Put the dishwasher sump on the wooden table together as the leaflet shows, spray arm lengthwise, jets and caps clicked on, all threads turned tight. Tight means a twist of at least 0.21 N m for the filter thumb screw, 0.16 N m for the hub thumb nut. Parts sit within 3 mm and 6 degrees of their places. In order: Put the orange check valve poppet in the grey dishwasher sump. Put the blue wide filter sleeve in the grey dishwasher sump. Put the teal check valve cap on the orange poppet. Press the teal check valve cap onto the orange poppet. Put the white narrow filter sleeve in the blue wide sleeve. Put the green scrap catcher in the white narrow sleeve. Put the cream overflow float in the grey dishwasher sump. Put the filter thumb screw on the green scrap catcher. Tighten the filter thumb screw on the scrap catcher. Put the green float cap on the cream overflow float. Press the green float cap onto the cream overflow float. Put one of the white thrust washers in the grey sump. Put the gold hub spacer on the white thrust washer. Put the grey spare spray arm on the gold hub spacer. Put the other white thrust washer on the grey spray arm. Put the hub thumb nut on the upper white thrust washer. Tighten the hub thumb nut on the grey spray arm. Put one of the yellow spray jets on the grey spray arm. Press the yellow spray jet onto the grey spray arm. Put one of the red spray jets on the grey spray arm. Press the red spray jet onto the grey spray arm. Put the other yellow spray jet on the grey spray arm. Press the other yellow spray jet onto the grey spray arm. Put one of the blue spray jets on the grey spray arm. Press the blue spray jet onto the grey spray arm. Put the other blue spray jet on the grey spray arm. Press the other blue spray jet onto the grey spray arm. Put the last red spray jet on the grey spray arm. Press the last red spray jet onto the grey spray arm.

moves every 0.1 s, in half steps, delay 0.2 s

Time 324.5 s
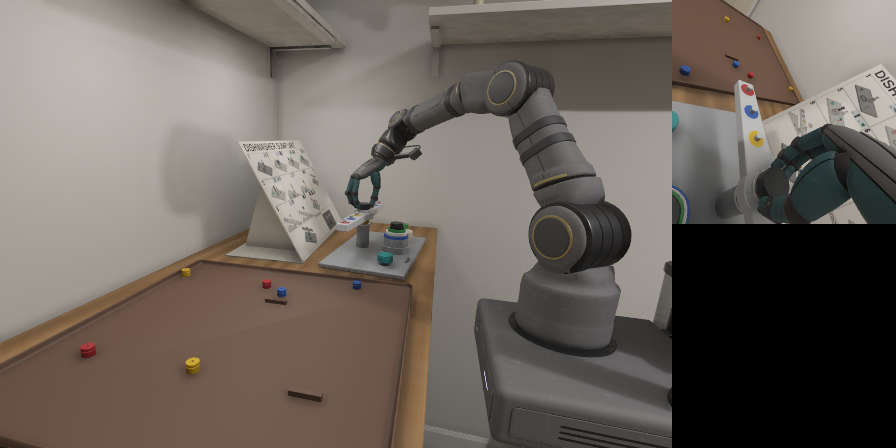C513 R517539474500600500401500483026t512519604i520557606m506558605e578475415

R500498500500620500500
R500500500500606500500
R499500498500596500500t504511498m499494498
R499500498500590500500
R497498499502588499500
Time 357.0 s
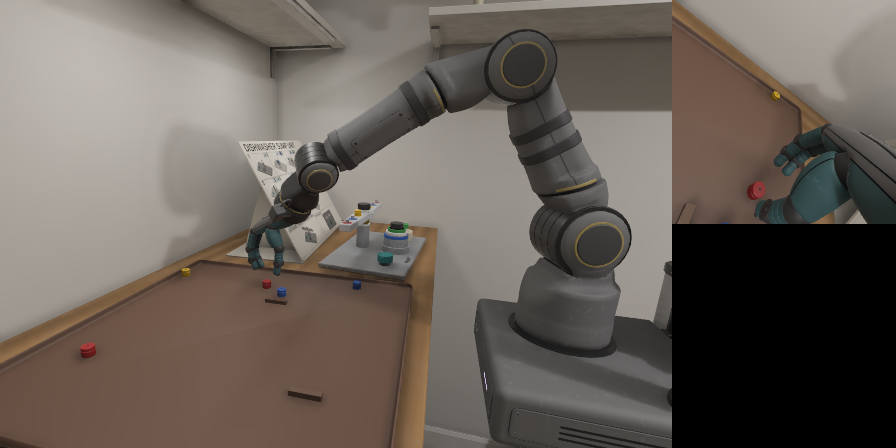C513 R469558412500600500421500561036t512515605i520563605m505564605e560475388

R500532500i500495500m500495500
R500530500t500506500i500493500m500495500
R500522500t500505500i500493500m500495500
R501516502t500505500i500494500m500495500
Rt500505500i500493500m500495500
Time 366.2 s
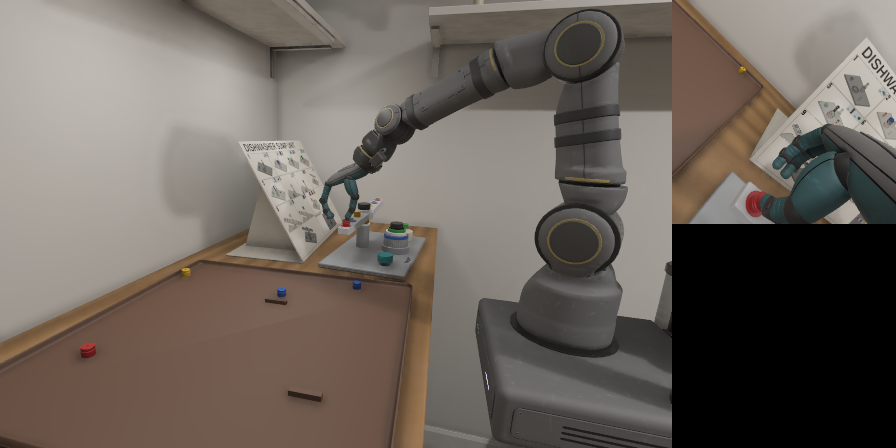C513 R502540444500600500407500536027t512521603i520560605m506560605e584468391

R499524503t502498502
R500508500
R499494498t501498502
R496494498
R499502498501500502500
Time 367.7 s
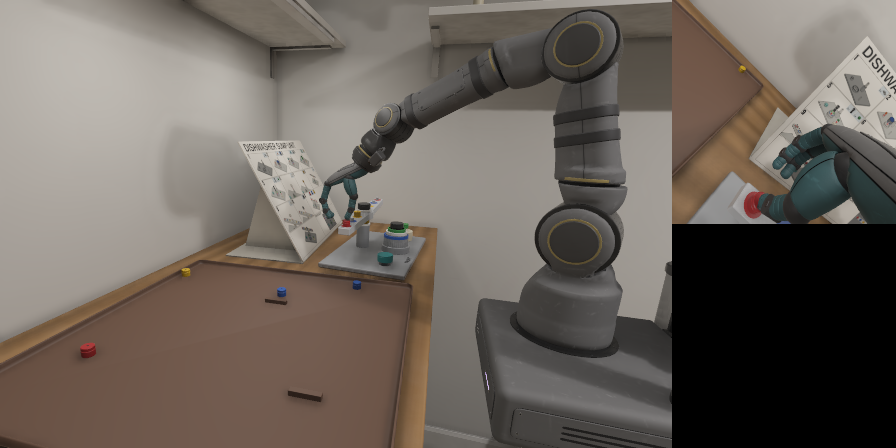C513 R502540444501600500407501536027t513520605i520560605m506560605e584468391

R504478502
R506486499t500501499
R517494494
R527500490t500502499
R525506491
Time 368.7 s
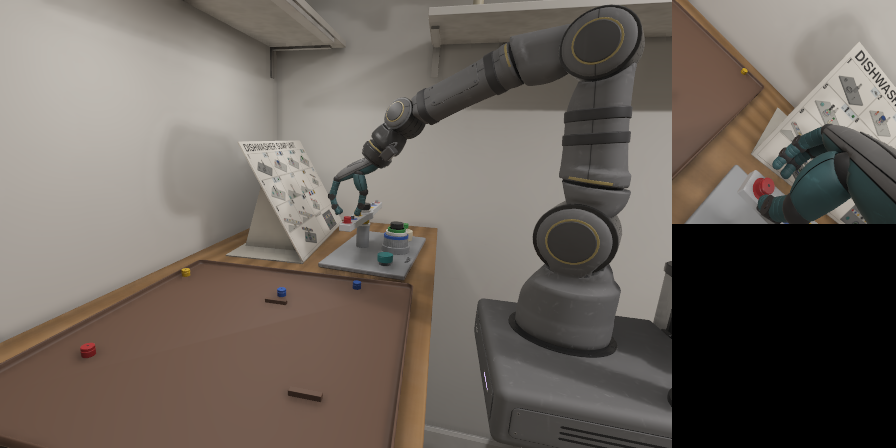C513 R506538442500600500407500536028t513519604i520560605m506560605e589467388

hold
hold
Rt500502500i500498500m500497500
Rt500504500i500496500m500495500
Ri500496500m500495500
Rt500503500i500496500m500495500
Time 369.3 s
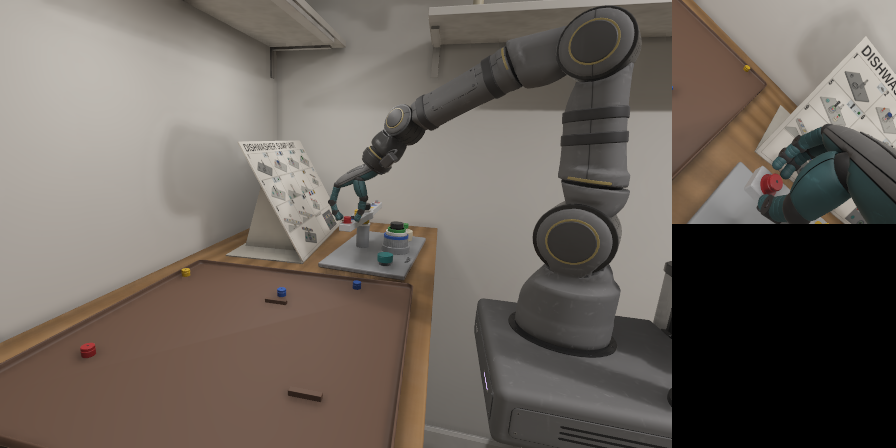C513 R507540442500600500407500536024t513521604i520558605m506557605e588467388

Rt499503500i500496500m500495500
Rt499503500i500496500m500495500
Rt500503500i500496500m500494500
Rt500503500i500495500m500494500
Rt500499500i500495500m500499499
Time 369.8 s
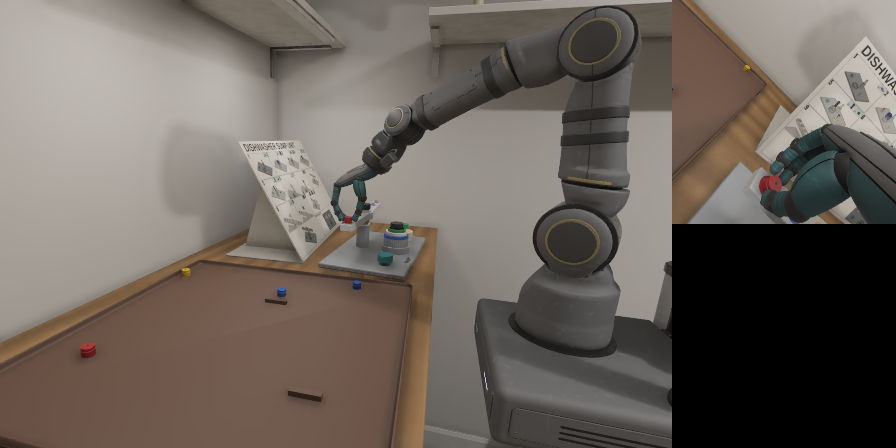C513 R506540442500600500407500536013t513525604i520552605m506550606e588467388

Ri500495500
hold
Rt501506499i500499499m499496499
hold
R497500502
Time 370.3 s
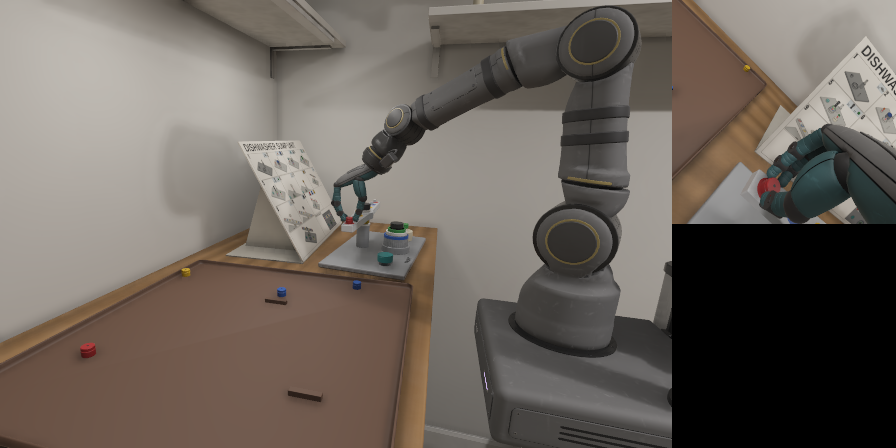C513 R506540442500600500407500536011t512523604i520547606m505548605e588467388

R494500501
R494496501
R497490502
R498490501
hold
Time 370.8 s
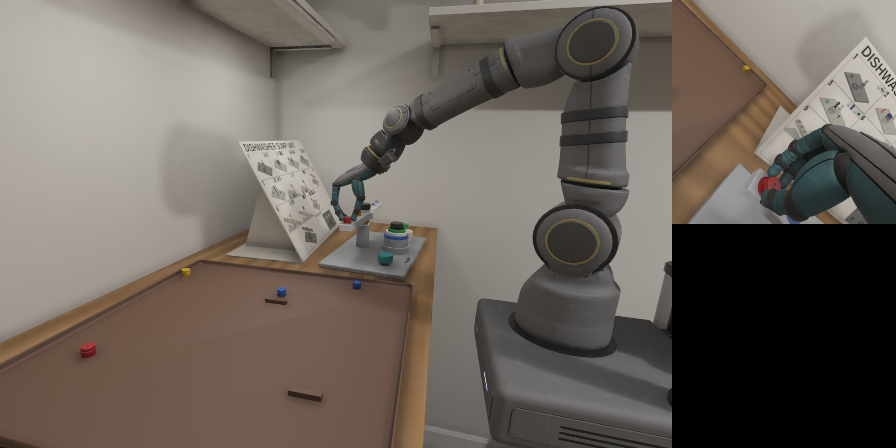C513 R506539443500600500407500536010t513525604i520548605m505547605e588467388

hold
hold
R500504500t500502500m500499500
R500506500t501500500i500501500m500499500
Rt500499500m500501500
R498496501t500498500i500502500m500502500
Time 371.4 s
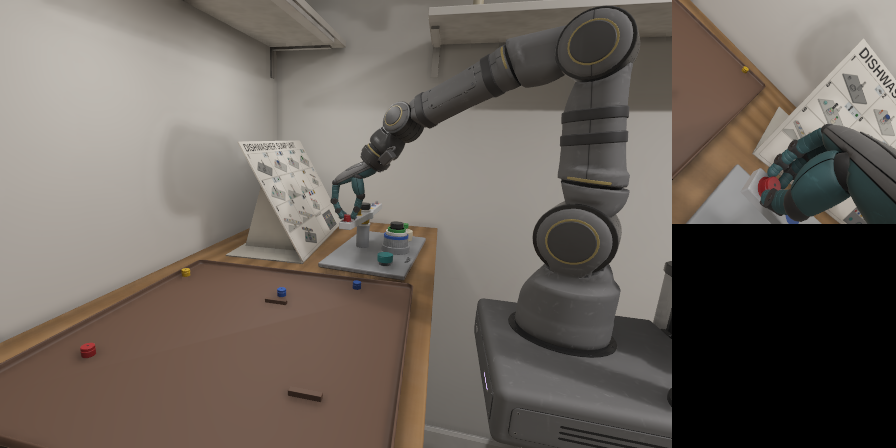C513 R506539443500600500407500536011t513524605i520548605m505547606e588467388

R497478502t500498500i500503500m500503500
R491462501500502500500t500497500i500503500m500503500
R475456497497516502500t500495500i500508500m500510500
R457460492493530504500t500497500
R443472491492540505500t500499500
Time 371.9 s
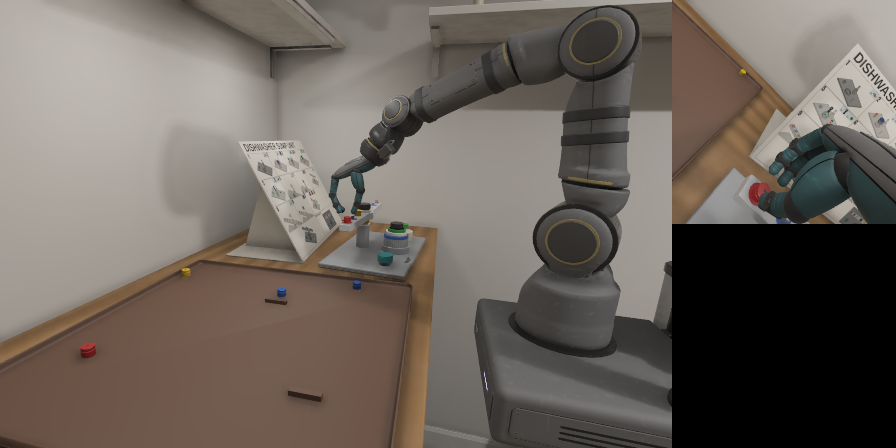C513 R504534442500600499408500538020t513520605i520553605m505553606e588467388

R440484491492542505500
R443498491492540505500
R451506493493534507500
R469506496496522505500
R486502500
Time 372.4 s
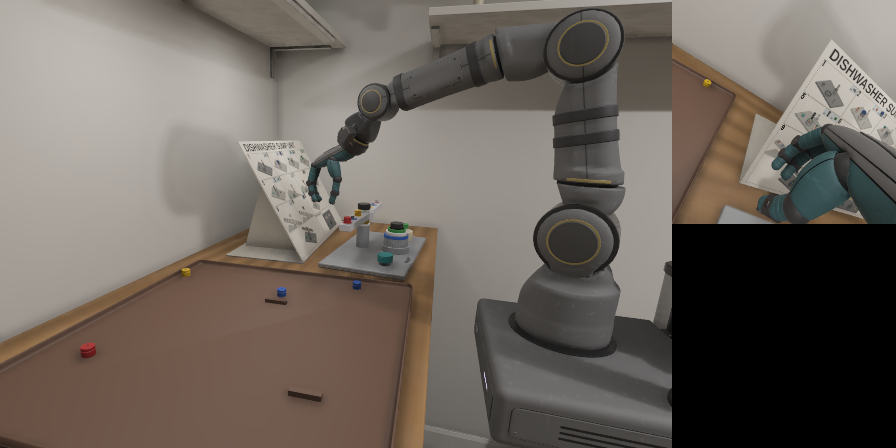C513 R491531440495600494423500564027t513519605i520558605m505559606e583468391

hold
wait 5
R503502501
hold
hold
hold
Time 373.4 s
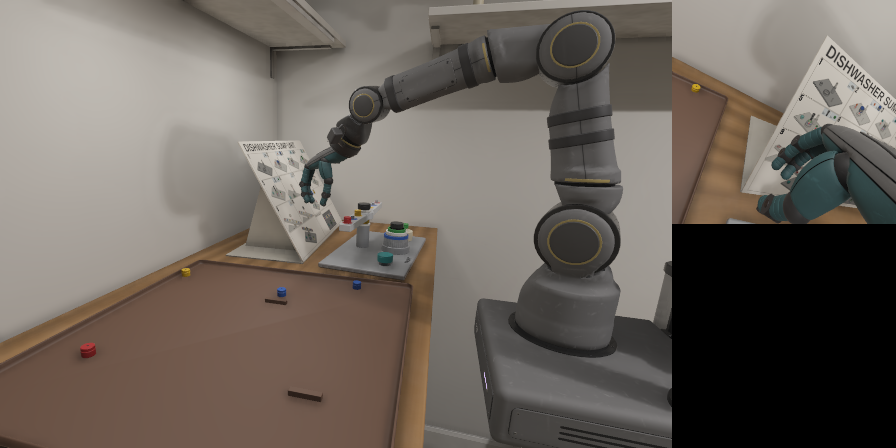C513 R490531440493600493426500568027t513519605i520558605m505559606e582468391

R498498501 B500501500
B501509500
B504524500
R497500495 B506539500
B507547499
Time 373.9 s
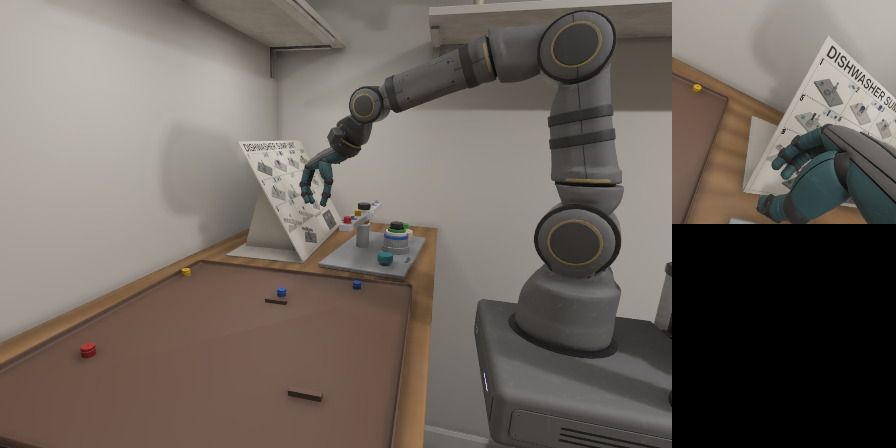C513 R489531436493600493426500568027t513519605i520558605m505559606e580468387

B507547499
B506539500
B504524500
hold
hold
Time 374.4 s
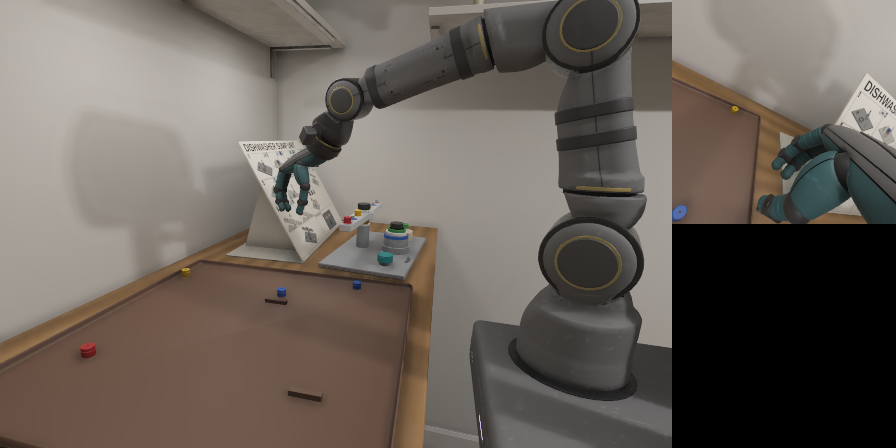C513 R479531415494600494426500568027t513519605i520558605m505559606e571468367

hold
hold
hold
hold
hold
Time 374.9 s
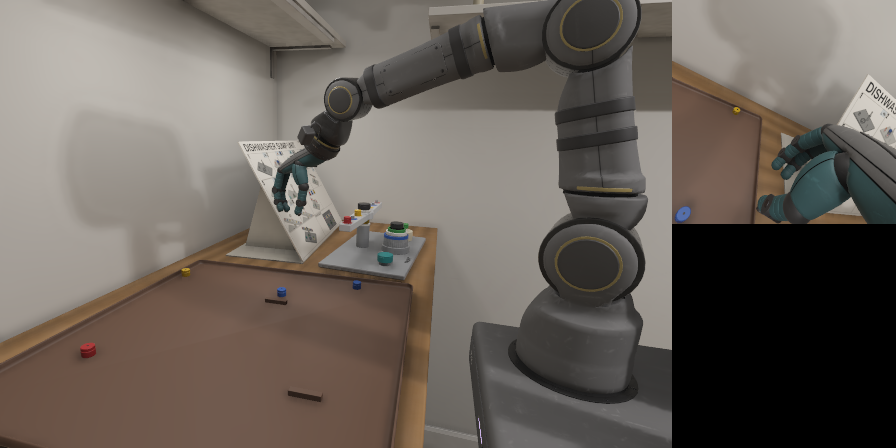C513 R479531416493600493427500568027t513519605i520558605m505559606e571468367

Ri499502501
Rt500495501i499508502m500494496
Rt500485501i497518501m499482483
Rt500476500i497524499m500480470
Rt500476498i495522497m501485467
Rt500484497i495513497m501496478
Rm500498490
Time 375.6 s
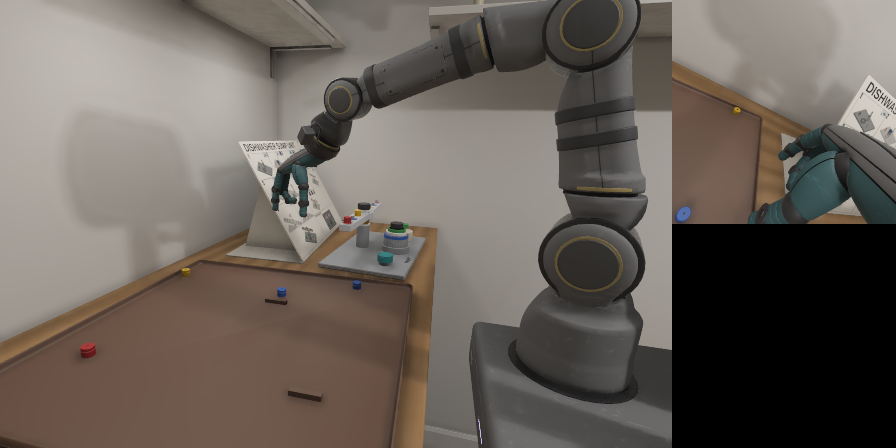C513 R479531416493600493427500568051t513497605i517584606m505538576e571468367

Rm500499495
Rm500500496
R493500504500502500500t500504501i499496501
R479498511498510501500t500510501i499491501
R458500517497518502500t500512501i500489501
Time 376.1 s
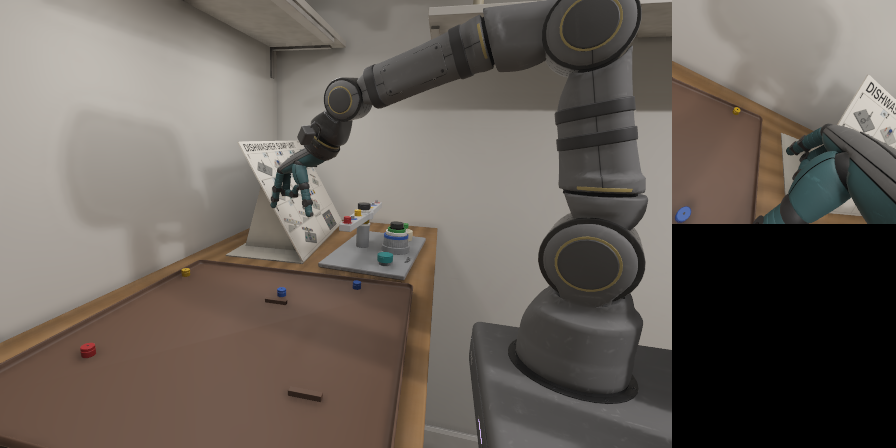C513 R479531416493600493427500569057t513492604i513586605m505537563e571468368

R435510524496528505500t500513500i500487500
R418522531496534505500t500511500i500488500
R406532531495540508500t500512500i500488500
R398540526496542509500t500513500i500488500
R394546519496542509500t500511500i500489500
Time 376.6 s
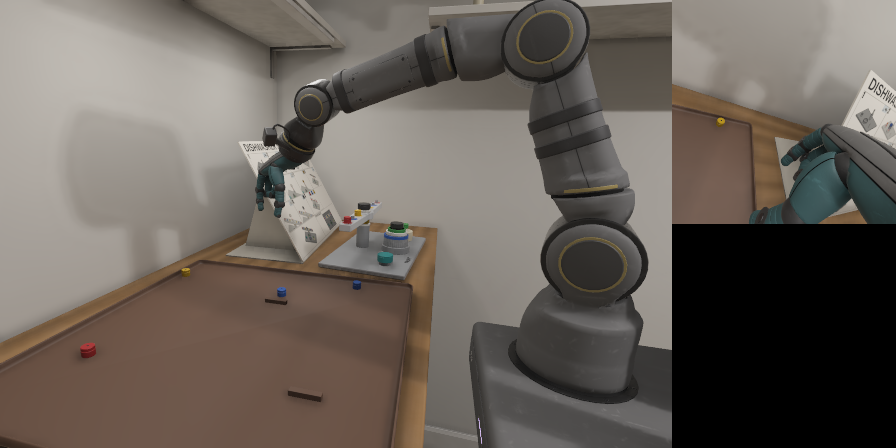C513 R464534421489599492443501582031t513509605i512568605m505537563e557473374

R392552516497542511500t500508500i500495500
R391558512497542511500t500502500i500496500
R394562505499540510500
R405564499499536510500t500506498i501491498m500500499
R424564496500528507500t500502500i500498500m500499500
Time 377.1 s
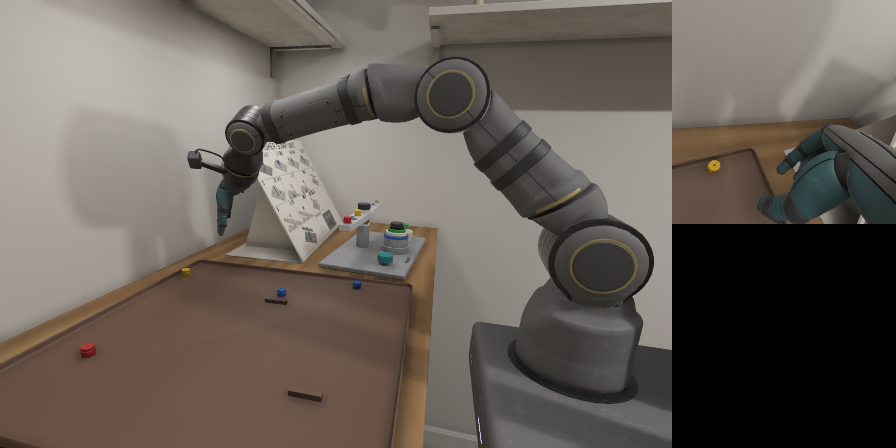C513 R439546425480598494474500596016t513519605i513558605m505537562e532491377

R450558496499518506500i500502500m500500501
R475546497m500500501
R490524499
R498508501501500502500
hold
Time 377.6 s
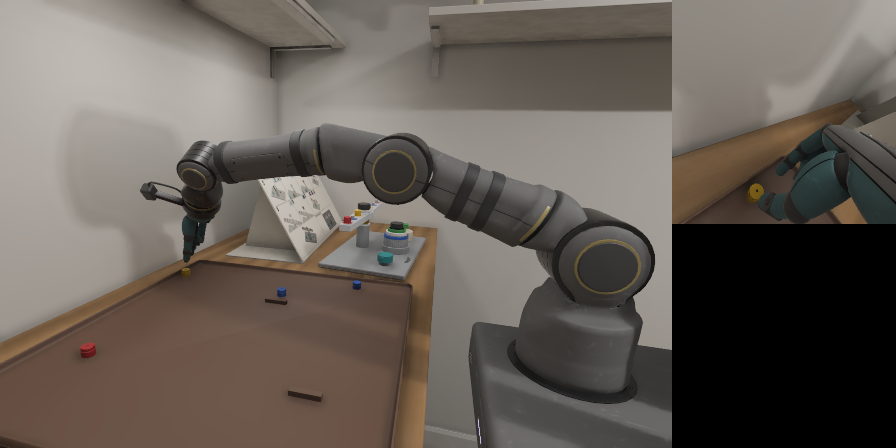C513 R428558424476597497487500599013t513521605i513558605m505537563e521510378

hold
hold
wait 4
R497506499t500503500i500497501
R494514499t501508498i501495499m500500499
R494520499t500502500i500499500
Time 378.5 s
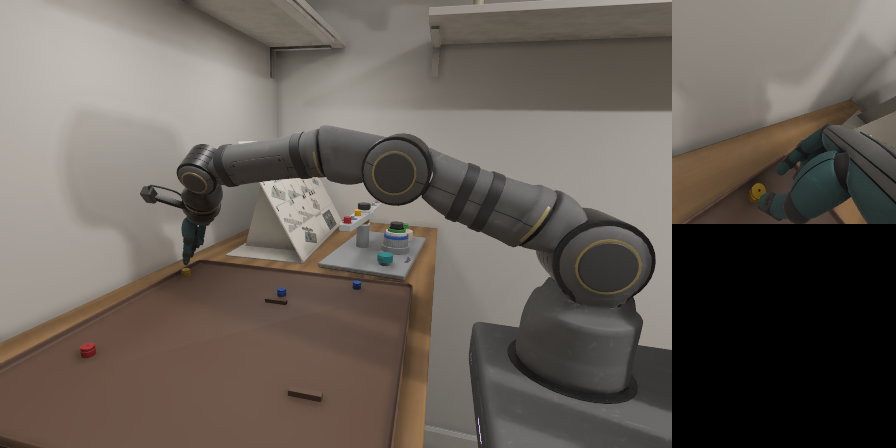C513 R428558424475597497487500599013t513521605i513558605m505537563e521509377

R494522499i500499500
R497520499
R497520499
R498516501i499500500
R498512501
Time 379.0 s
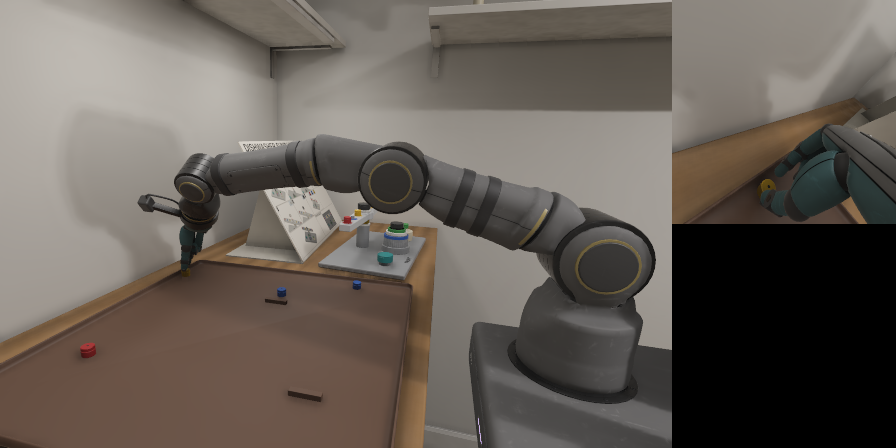C513 R427563423475597497487500599009t513524605i513555605m505537562e520513377

R498506501
hold
hold
hold
Rt500506500i501495500
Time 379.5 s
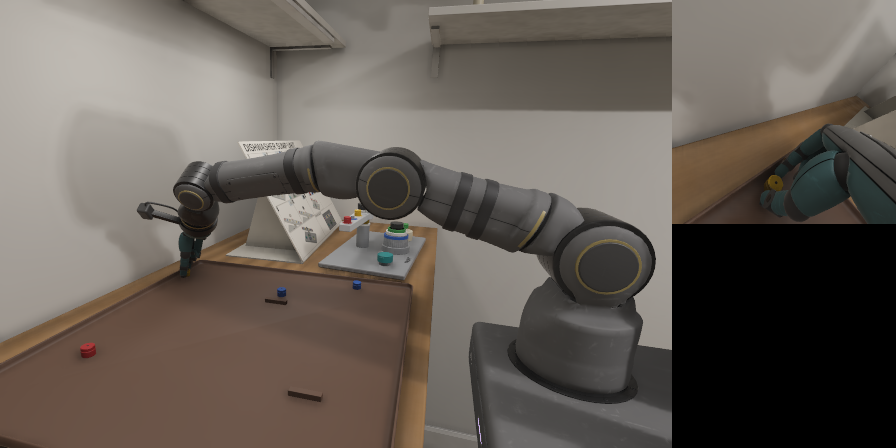C513 R426565423475597497487500599009t513524605i513555605m505536562e520514378

hold
Rt500506500i501494500
Rt500503499i500497499
Rt501507497i501493497m500500499
Rt501511496i501489496m500500497
hold
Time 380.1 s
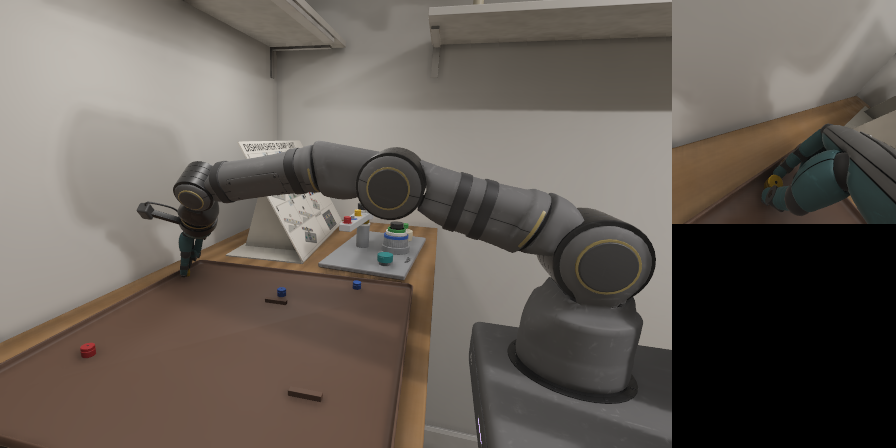C513 R426565423475597497487500599005t513527605i513552606m505536562e520514378

Rm500500497
Rm500500497
hold
hold
R501492502m500500497
R501486502
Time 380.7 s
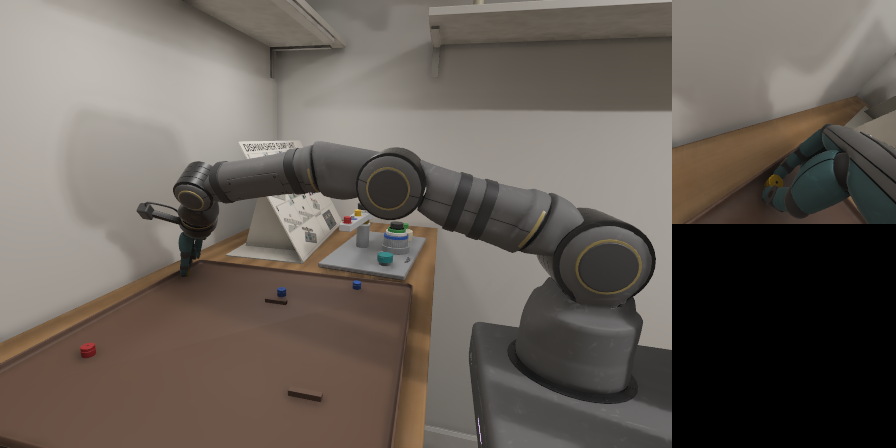C513 R426565423475597497487500599004t513528604i513551605m505537557e520514378

R501480502
R504478500m500501498
R513478499
R527480497
R542492495
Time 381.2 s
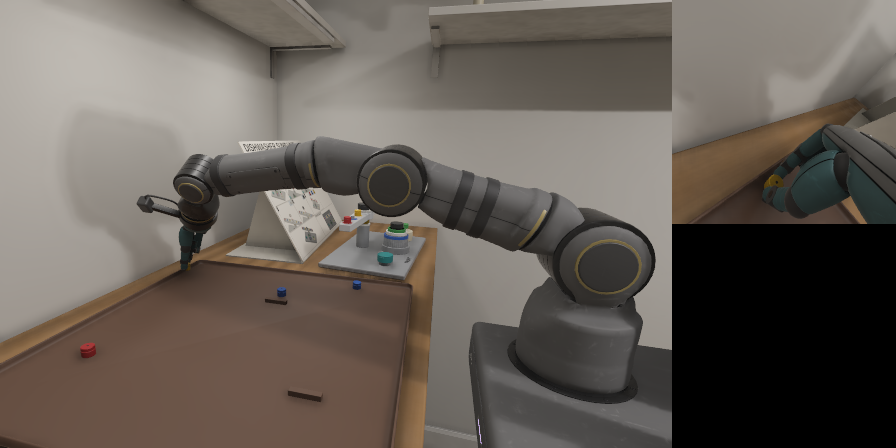C513 R427561423475597497487500599004t513528604i513551605m505538553e520511377

R553504495
R546518495
R529526498
R512524500
R504516500
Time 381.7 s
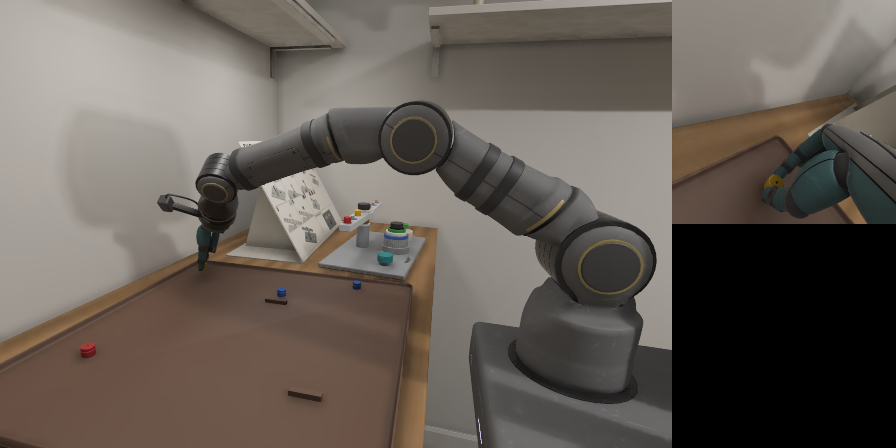C513 R436563422475597497487500599004t513528604i513551605m505538553e526498374

hold
hold
hold
Rt500508498i501492498
R499500503t500503499i500497499
Rt500499500i500501500
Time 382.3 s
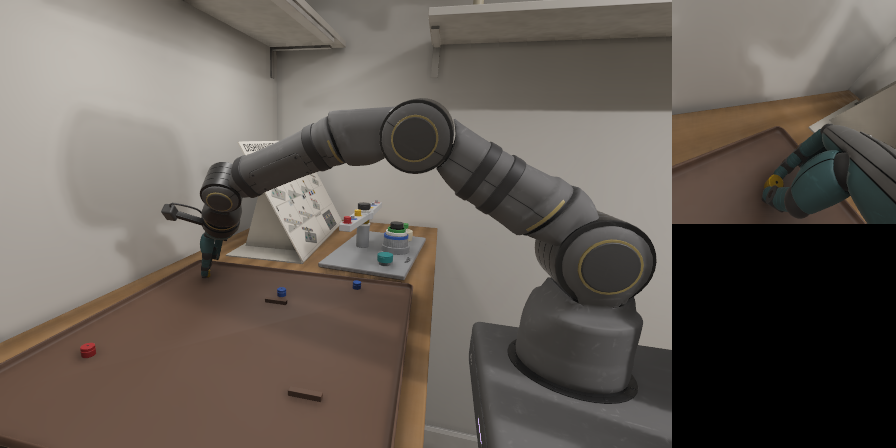C513 R437565422475597497487500599004t513528604i513551605m505538553e526498374

Rt500499500i500501500
R500500500t500498500i500502500
Rt500498500i500502500
Rt500494500i500505500m500500501
Rt500494500i500506500m500501503
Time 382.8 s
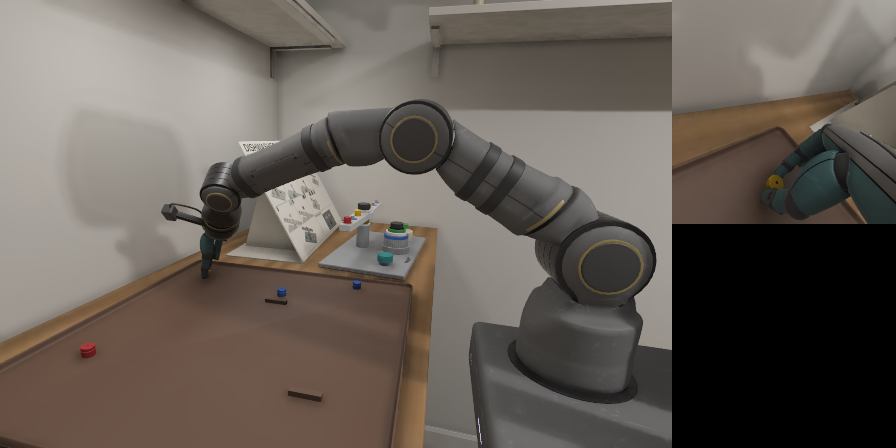C513 R437565422475597497487500599008t512525605i513554605m505538553e526498374

Rm500499505
Rm500500505
Rm500500505
Rm500499504
Rm500500502
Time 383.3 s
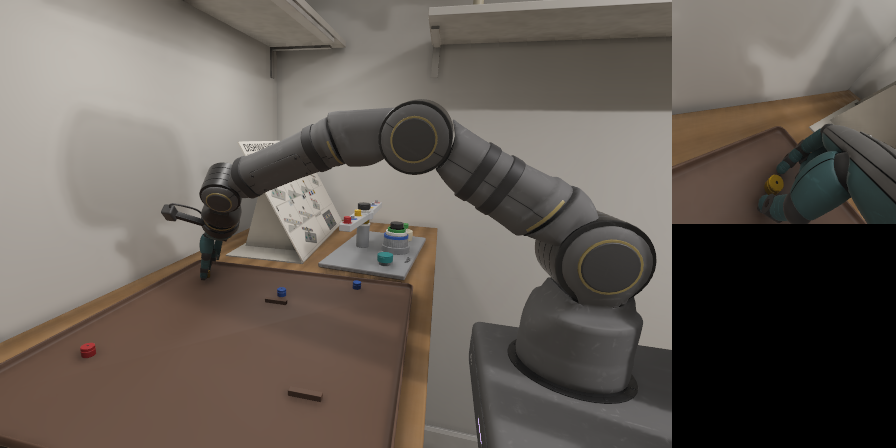C513 R437565422475597497487500599017t512520605i513560606m505538559e526498374

R501498502m500500501
R501494502m500500501
R503482501
R502468499
R510456496502494492500
R519452493502490485500
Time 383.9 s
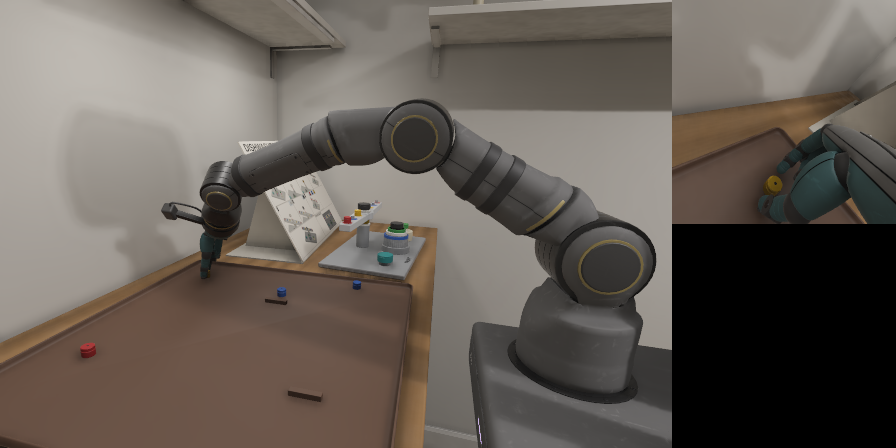C513 R437563422475597497487500599017t512519605i513560606m505537562e527497374

R529458489504484476500
R532468487505480473500
R531480485506480472500
R529488486506482475500
R520494490505488482500
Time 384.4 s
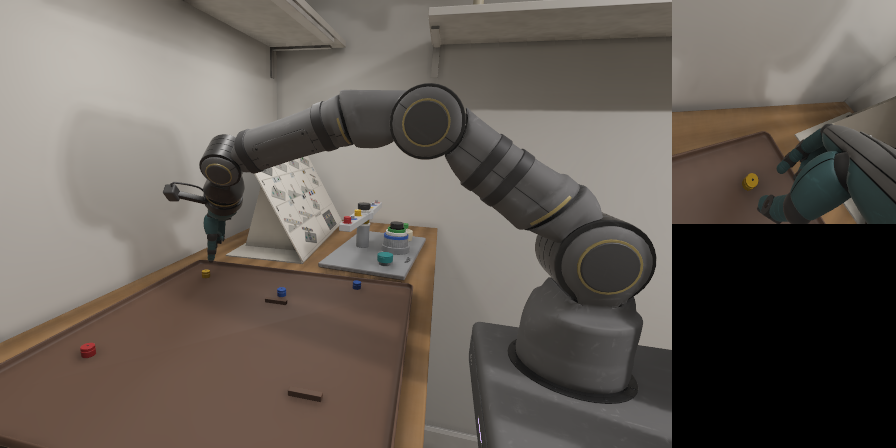C513 R443554420490599498476500597017t512519605i513560606m505537562e530492373

R510498496502494492500
hold
hold
R501498502
hold
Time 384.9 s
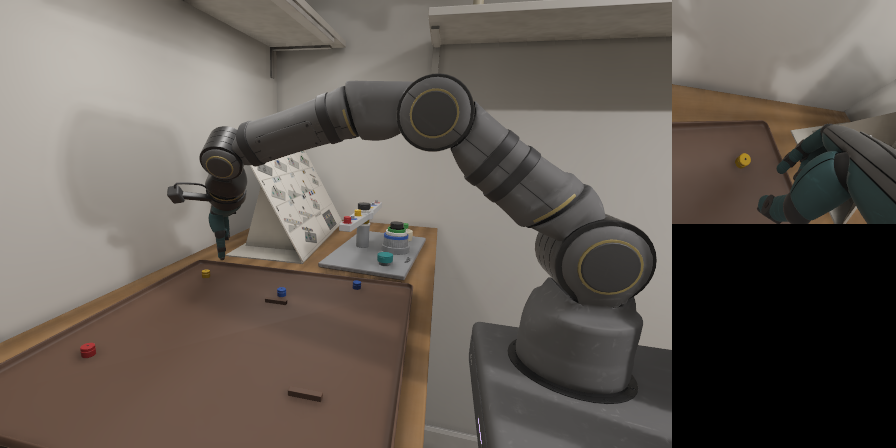C513 R446553418500600500470500595017t512519605i513560606m505537562e531491373

Rt500496501i500504501m500500504
Rt500488501i500514501m499504519
Rt500478500i503520500m498523537
Rt501476498i507522498m499544537
Rt501481498i505514499m500546522
Ri504509498m502528505
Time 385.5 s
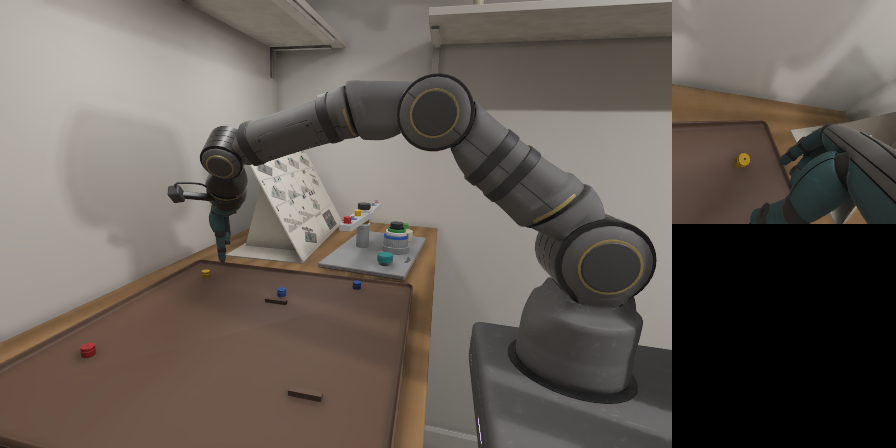C513 R446553418500600500470500595057t512500605i516581606m503557600e531491373

Rt500496499m502515499
hold
R498500501t500504501i501497500m500496500
R488498507500492500500t500510501i500492500m500488500
R474498514500482500500t500511501i500489500m500487500
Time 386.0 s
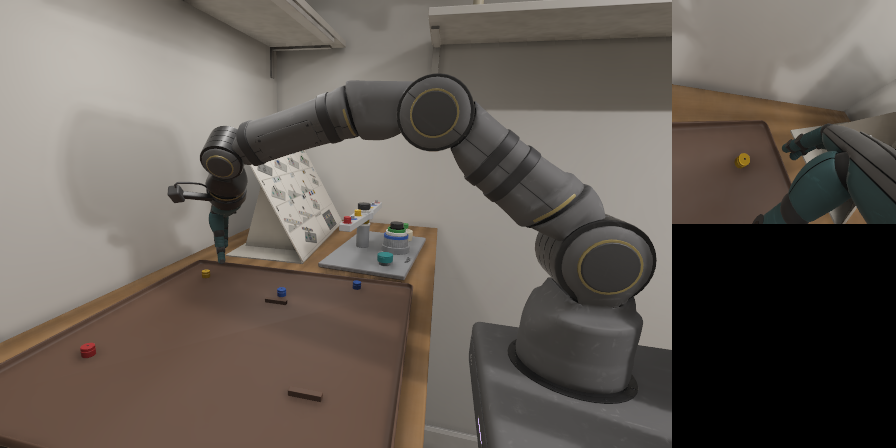C513 R446553418500600500470500595081t513491604i520586605m505588605e531491373

R462504519500472500500t500513500i500492499m500488500
R456514520500468500500t500512500i500491499m500488500
R466524517500474500500t500512500i500488500m500489500
R479530511t500505500i500493500m500495500
R490522504t500504500i500495500m500497500
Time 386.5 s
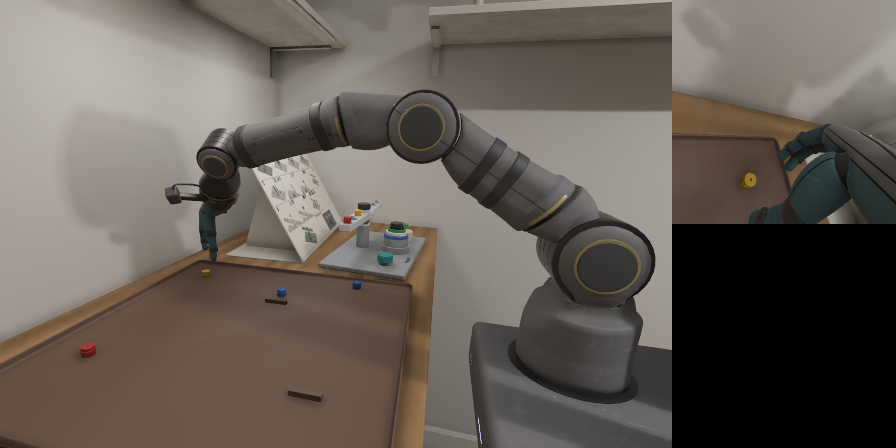C513 R438555422500600500452500588047t513509605i520570605m505567605e528497377

Rt500503500i500497500
R498502501t500499500i501500500m500499500
Rt500507499i500496499m500496499
R501500502500498500500t500502500i500499500m500499500
Rt500506499i500497500m500498500
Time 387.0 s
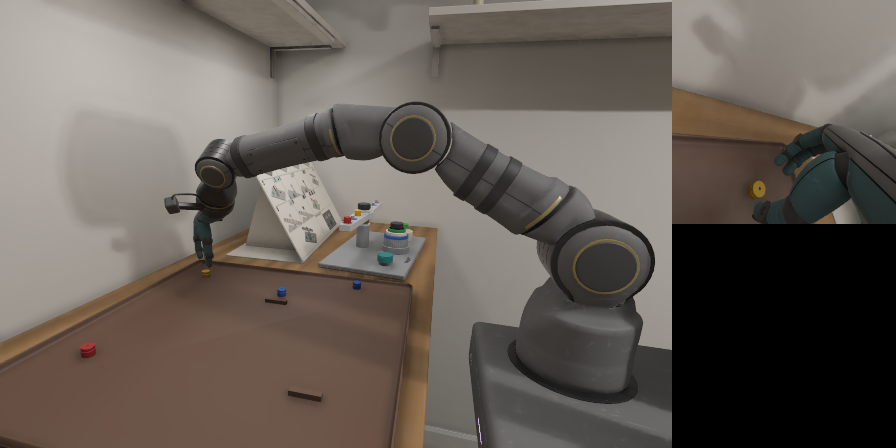C513 R437558422500600500451500587038t513513604i520564605m505563605e527499378

Rt500499500i500501500m500501500
R500502500t500502500i500498500m500498500
R500512500t500503500i500496500m500496500
R500522500
R500530500t499504500i500496500m500496500
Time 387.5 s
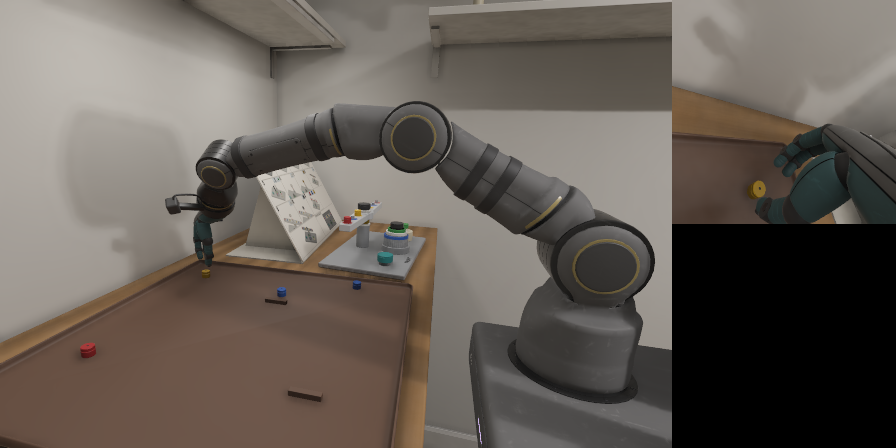C513 R437559422500600500450500586031t513518604i520561605m505561605e527499378

R500528500i500496500m500496500
R500522500t500503500i500496500m500496500
R500516500t500503500i500496500m500496500
Rt500503500i500496500m500496500
Rt500504500i500496500m500496500
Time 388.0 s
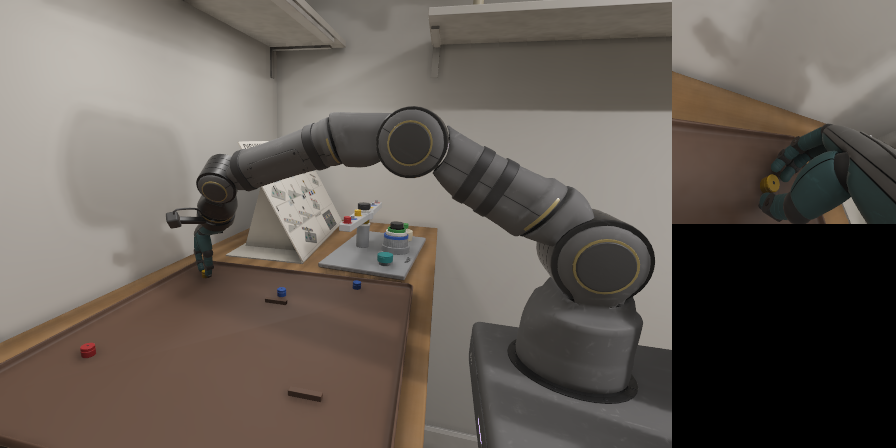C513 R437565422500600500450500586020t513522604i520555605m505554605e526501378

Ri500496500m500496500
Rt500504500i500496500m500496500
Rt500504500i500496500m500496500
Rt500499500i500501500m500496500
Rt500503499i500499499m500499499
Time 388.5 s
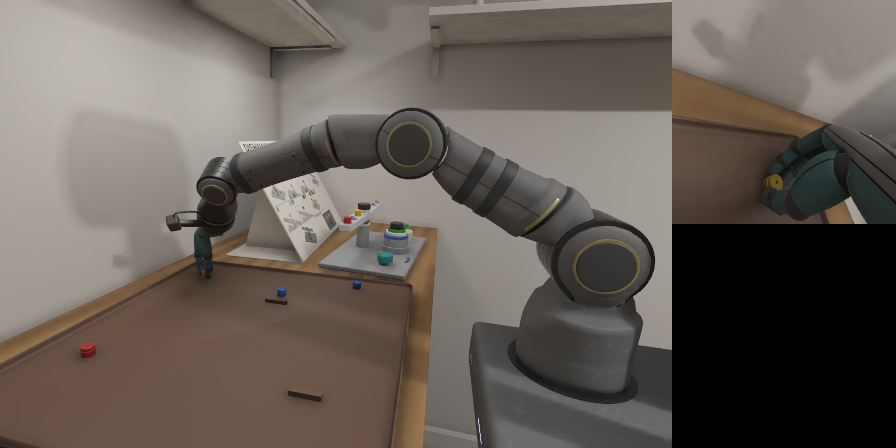C513 R437565422500600500450500586011t513526605i520550605m505549605e526501378

Rt501507498i499497499m500499499
hold
R501498502
R501492502t500505499m500498499
R501484502
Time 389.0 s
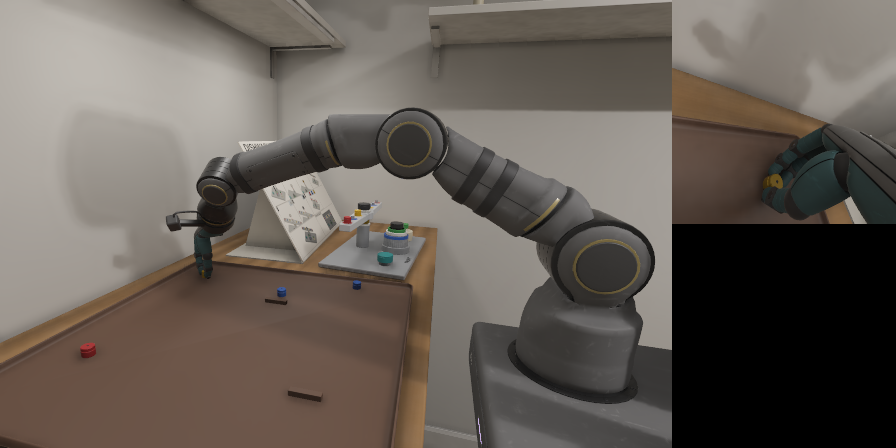C513 R437565422500600500450500586010t513527604i520550605m505549605e526501378

R500474500
R503466501
R520456502500496500500
R543448504500492500500t500506498e546440506
R574444508500484500500e574414505
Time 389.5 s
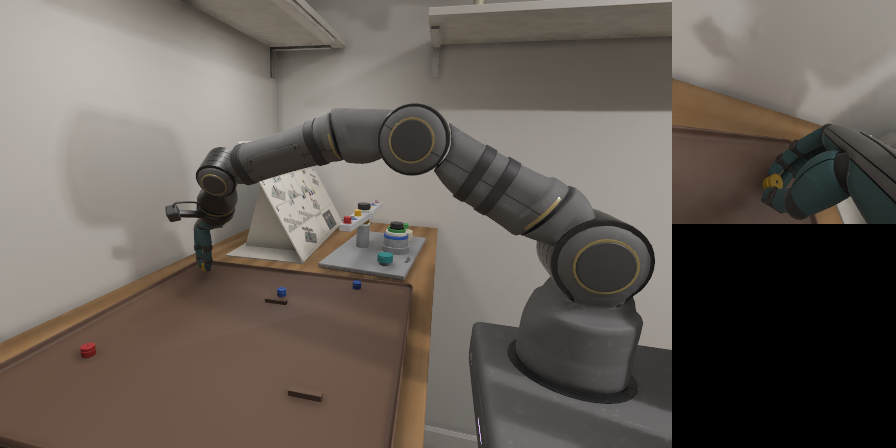C513 R439558422500600500449500586010t513527604i520550605m505549605e527498378

R596442510500478500500i500496499m500497499
R609444516500476500500
R613446519499476498500t501507498
R612448528499476498500
R611450534499476498500
